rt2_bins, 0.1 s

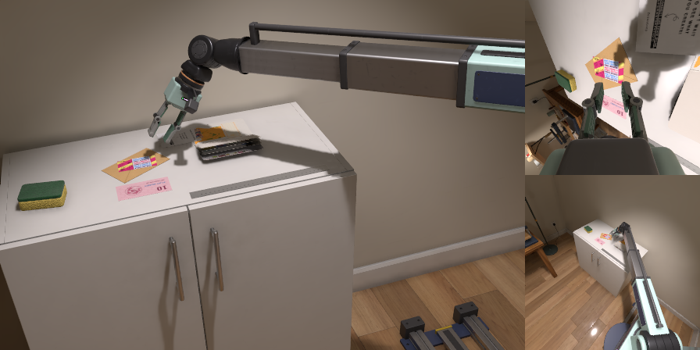R 811 -640 72, 59 0 -81, -81 0 -59, 30. Base. Camera 944 721 770, -23 -82 -53, -95 30 -5

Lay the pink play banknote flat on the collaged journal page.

0 136 135 137 127 127 132 80 128 128 128
